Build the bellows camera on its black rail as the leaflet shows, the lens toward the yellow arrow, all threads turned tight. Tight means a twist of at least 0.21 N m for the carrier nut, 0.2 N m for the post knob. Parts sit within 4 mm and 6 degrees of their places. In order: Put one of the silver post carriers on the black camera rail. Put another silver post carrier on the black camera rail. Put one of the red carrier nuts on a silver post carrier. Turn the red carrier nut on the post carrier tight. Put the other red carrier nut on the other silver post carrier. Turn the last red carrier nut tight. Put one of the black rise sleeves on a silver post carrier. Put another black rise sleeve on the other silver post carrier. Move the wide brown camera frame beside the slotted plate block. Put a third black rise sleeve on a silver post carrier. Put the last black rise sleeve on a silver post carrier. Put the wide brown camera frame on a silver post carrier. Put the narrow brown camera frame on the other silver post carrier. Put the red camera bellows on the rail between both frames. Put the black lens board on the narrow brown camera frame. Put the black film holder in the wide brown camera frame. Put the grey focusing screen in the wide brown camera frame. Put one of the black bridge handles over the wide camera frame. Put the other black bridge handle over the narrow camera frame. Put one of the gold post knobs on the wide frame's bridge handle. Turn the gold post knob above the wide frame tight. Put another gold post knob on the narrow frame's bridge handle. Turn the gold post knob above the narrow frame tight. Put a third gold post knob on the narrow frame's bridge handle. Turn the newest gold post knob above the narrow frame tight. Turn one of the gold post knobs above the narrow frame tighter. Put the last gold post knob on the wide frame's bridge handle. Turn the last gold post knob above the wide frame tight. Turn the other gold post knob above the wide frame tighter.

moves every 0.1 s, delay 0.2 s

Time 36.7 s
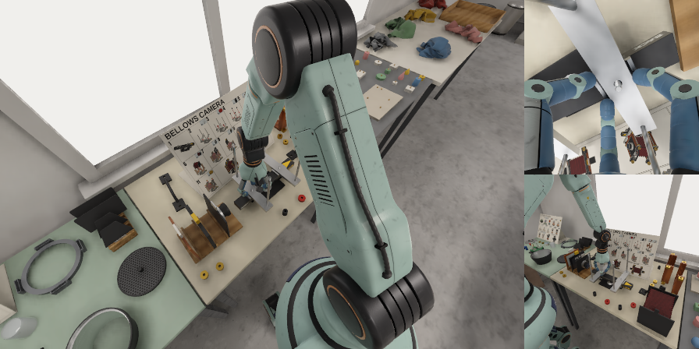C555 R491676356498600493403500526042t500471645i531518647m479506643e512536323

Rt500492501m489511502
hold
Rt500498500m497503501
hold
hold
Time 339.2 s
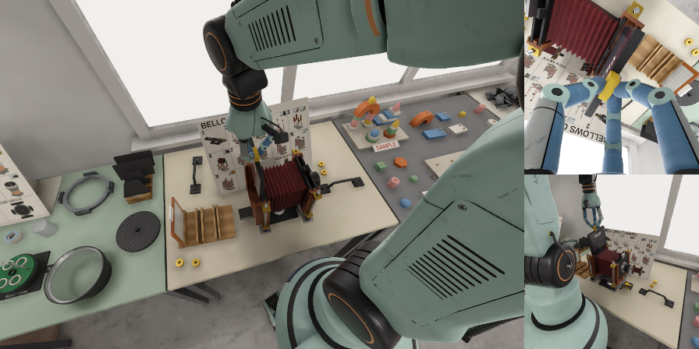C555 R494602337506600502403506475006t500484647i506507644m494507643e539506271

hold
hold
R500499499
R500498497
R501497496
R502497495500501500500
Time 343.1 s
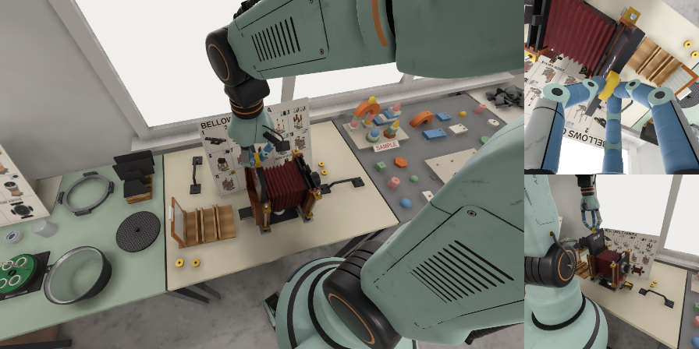C555 R495604334506600502403506476006t500484647i506507644m494507643e540506270

R499515505497500499500
R500527501
R500539500
R499538500
R499530500
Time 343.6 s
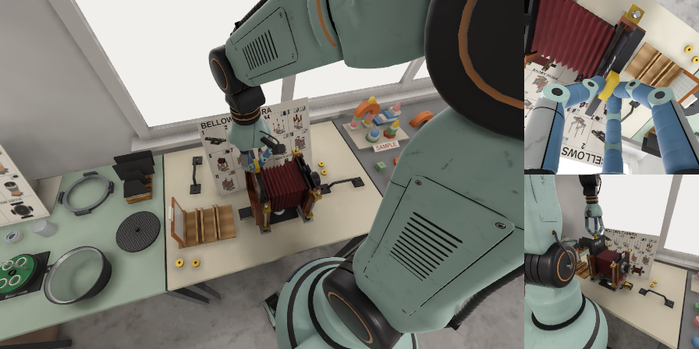C555 R494618337508600495403507476006t500484647i506507644m494507643e532508280

R500520500
R500512500
hold
hold
hold
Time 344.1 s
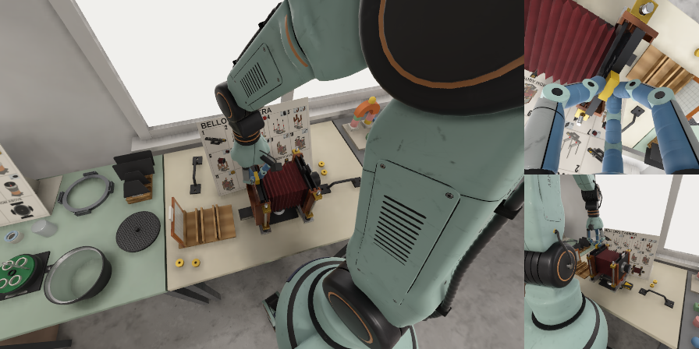C555 R494629337508600495403506476006t500484647i506507644m494507643e529510285

R501500500t500511495i493494495m506494496
Rt500502499i498498499m502499499
Rt500498500i501501500m499501500
Rt500496500i503501500m497502500
Rt500494499i507503500m494503500
Ri509504502m491503502
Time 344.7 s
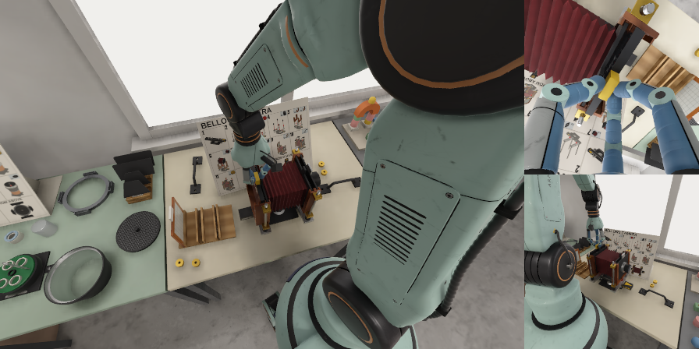C555 R494629337508600495403506476010t500482647i507508644m493508644e529510285

Rt500497500i509503502m491502503
Ri507502502m493501502
hold
Rm497501501
R500499500
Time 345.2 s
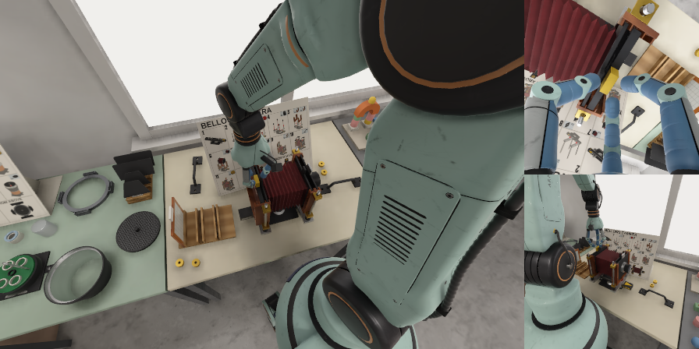C555 R494628337508600495403506476027t500477647i517511646m483511646e529510285

hold
Ri501500500
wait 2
R500494500t500502499i499499499m502499499
R499488500t500506498i494496498m506496497
R498489499t500503499i498498499m503498499
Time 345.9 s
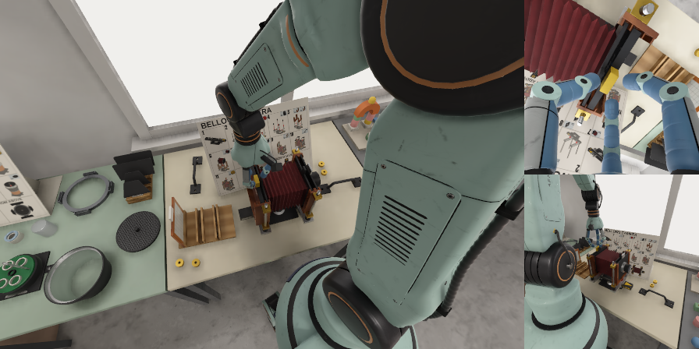C555 R494628337508600495403506476030t500477647i520512646m480512647e529510285

R496494499t500505498i493496497m507496497
R490497498t500498501i502502501m497502501
R481500496i503502502m496502502
R465506492501501501500
R450513489501501502500
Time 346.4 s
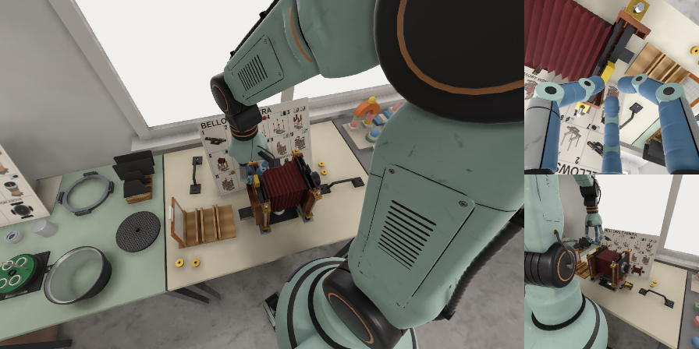C555 R492624336508600495403506476018t500482645i514508644m486508644e530509283

R443519487501501503500
R443522487501501503500
R444523487501501503500
R443524488501501503500
R443524488501501504500
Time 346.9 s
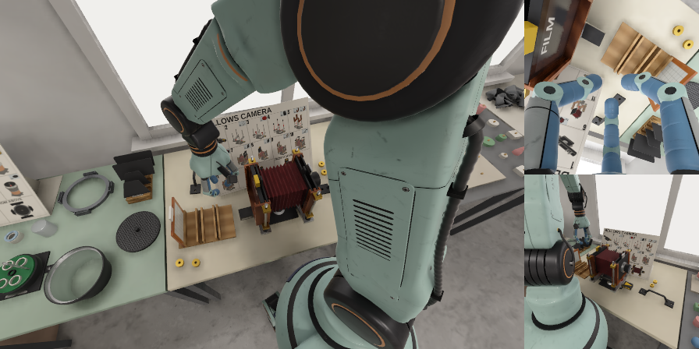C555 R463633330506600497403505478027t500479646i518511646m482511647e512516290

R445523488
R451520489501500503500
R458517491501500503500
R470512493501501503500
R480508496
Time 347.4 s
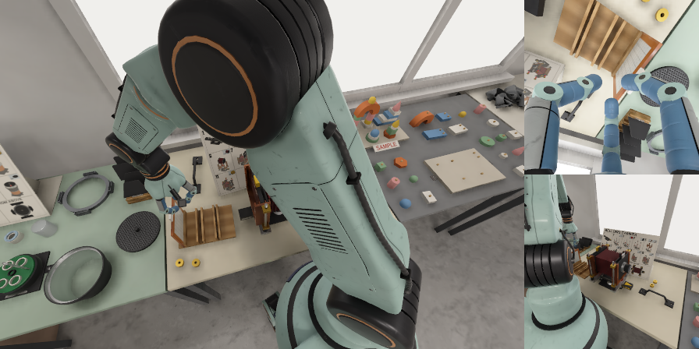C555 R437644324502600499402502479027t500479646i518511646m481511647e496525293

R490504498
hold
hold
hold
R502505500
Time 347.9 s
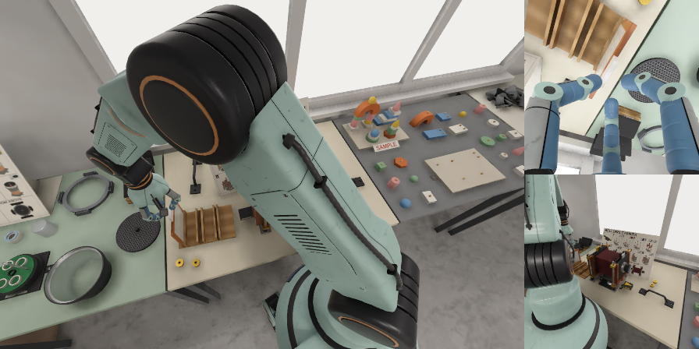C555 R427648322500600500402500480027t500479646i518511646m481511647e489530293

R503510500
R502514500
R501516500
R500514500
R500509500
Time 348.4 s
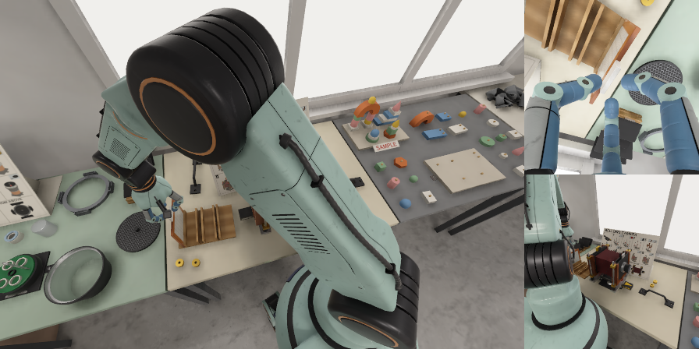C555 R428652322500600500402500480027t500479646i518511646m481511647e488531294

hold
hold
hold
Rt500504500i496498500m504498500
hold
Rt500504500i496498500m504498500
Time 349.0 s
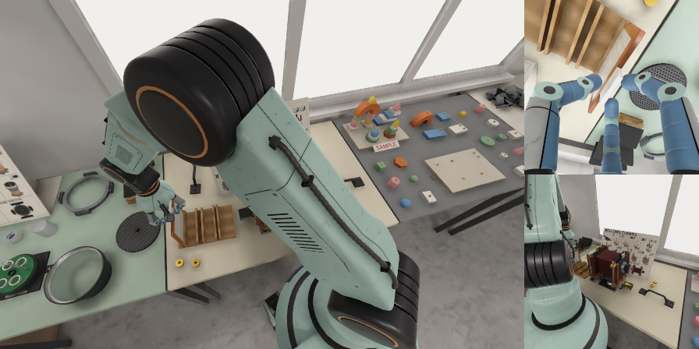C555 R428656322500600500402500480027t500479646i518511646m481511647e487533295

Rt500504500i496497500m504497500
Rt500504500i496497500m504497500
Rt500504500i496497500m505497500
Rt500505500i495498500m505498500
Rt500499500i499500500m505497500
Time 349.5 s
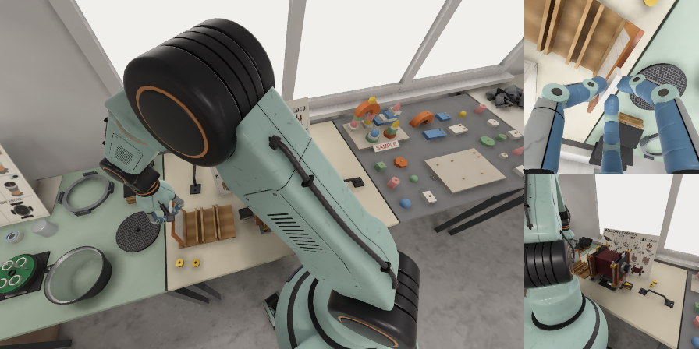C555 R428656322500600500402500480013t500486647i512507647m488507647e487533295

Rm505496499
Rm506496499
Rt500506498i495496497m505496496
Rt500512495i487492493m511493492
Rt500517492i482489488m516490487
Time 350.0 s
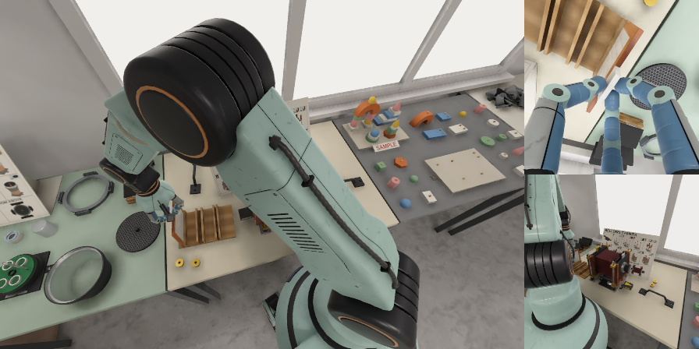C555 R428656322500600500402500480008t500484647i510507647m493505647e487533295

Ri483489488m516489487
Ri484490489m516489488
Rt500515492
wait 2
R500489501
R500478501
R504468501
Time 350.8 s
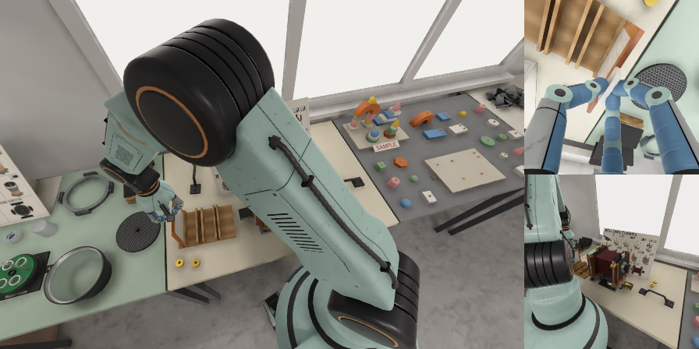C555 R428656322500600500402500480002t500487646i507505645m495504645e487533295

R508464501
R514468502
R521474504500499499500
R531474506
R538469508
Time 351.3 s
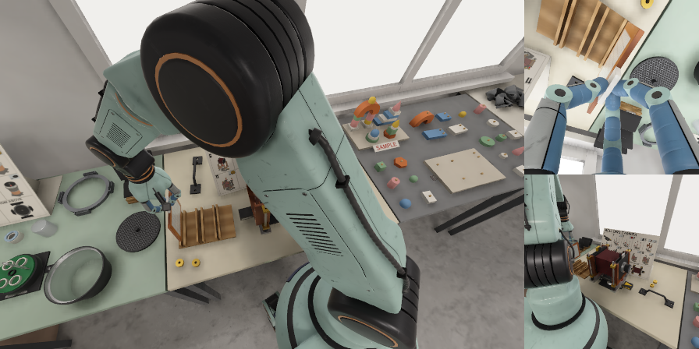C555 R431640322499600500402499480002t500487646i506504645m496504645e495525292

R542465509t500516492
R543465508500499499500
R543466508
R543466509500499499500
R543465509
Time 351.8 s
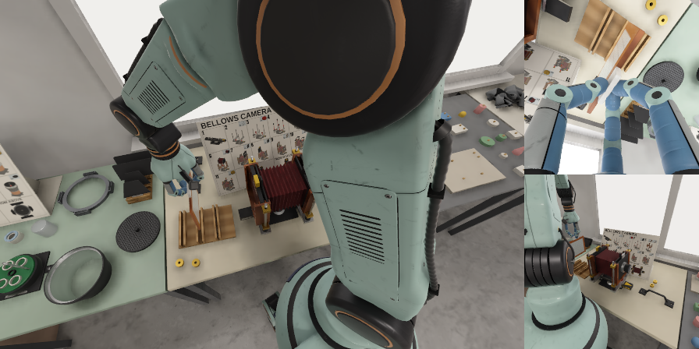C555 R451623326499600500402499478002t500487647i506505645m495504645e514514286

R542465509500499498500
R542466508
R541467508
R537471508
R533477507500499499500
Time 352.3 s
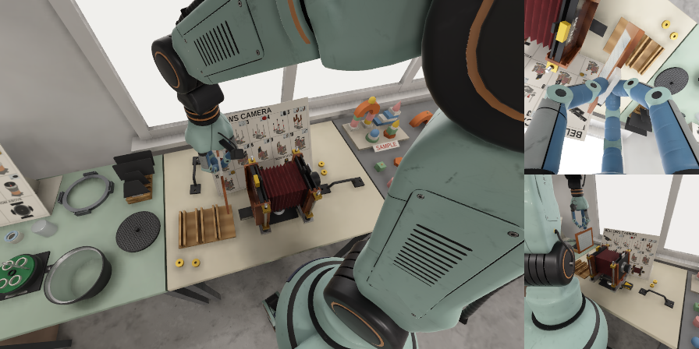C555 R475604331500600500403500477002t500487647i506505645m496504645e534507276

R525484506
R516490504
R508496502
R502499501501500499500
hold
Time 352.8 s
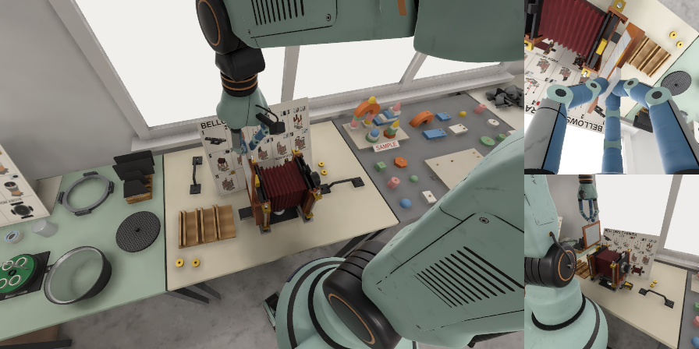C555 R491593334500600500403500476002t500487647i506505645m496504645e542506267

R500499500500500499500
hold
hold
R500500500
R499502501
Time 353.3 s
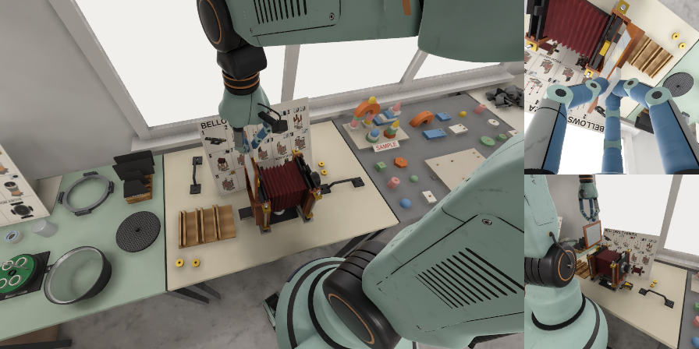C555 R491593335502600500403502476002t500487647i506505645m496504645e542506267

R499504501500500499500
R499505501
R499505501
R500505501500500499500
R500505501
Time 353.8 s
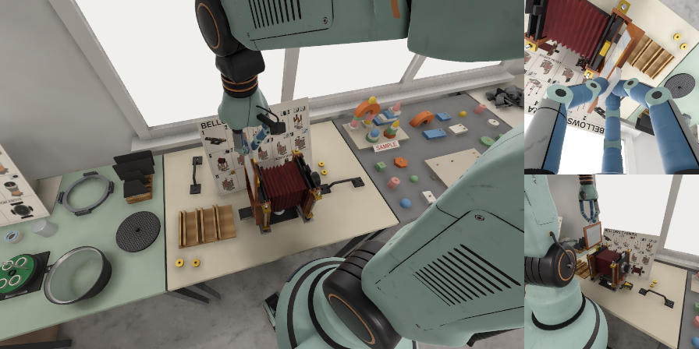C555 R491595335502600500403502476002t500487647i506505645m496504645e541506269

R499506501500500499500
R499506501501500499500
R500505501501500499500
R500504501500500499500
R500505501
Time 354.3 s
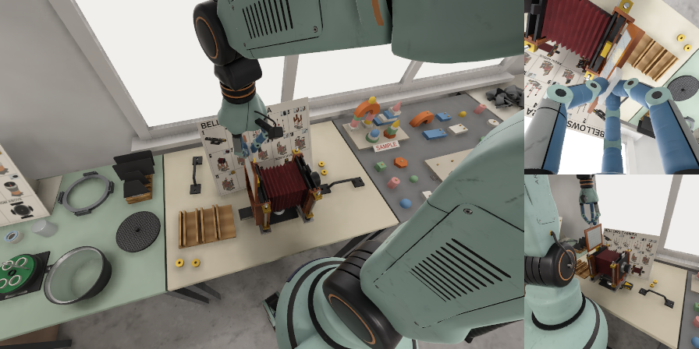C555 R491598336504600501403505476002t500487647i506505645m496504645e540506270

R499505500
R500505500
R500504500
R500504500
R500505500
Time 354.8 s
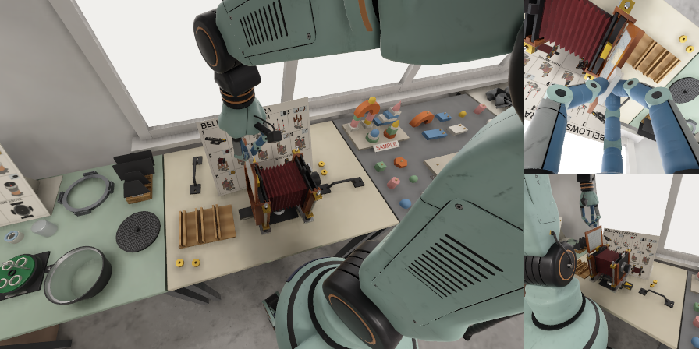C555 R491601336505600501403505476002t500487647i506505645m496504645e539506271

R500505500
R500504500
R500502500
hold
hold
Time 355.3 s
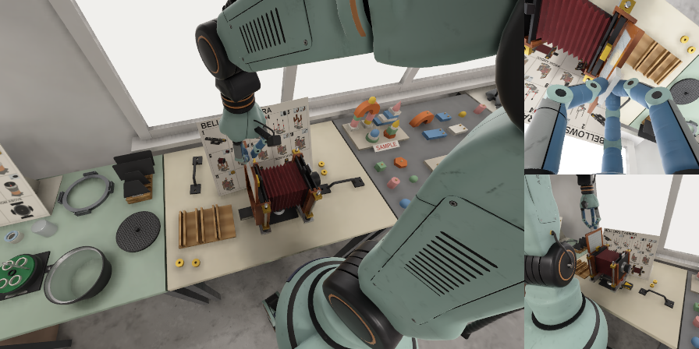C555 R490603336505600501403505476002t500487647i506505645m496504645e538506272

R500506500501500500500
R501514499
R501523499501500499500
R500529500
R499533500
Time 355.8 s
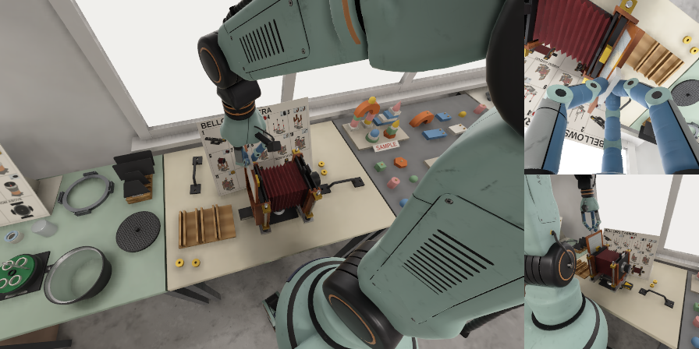C555 R491609336506600502403506476002t500487647i506505645m496504645e537507274

R500533500
R500528500
R500522500
R500514500
R500508500
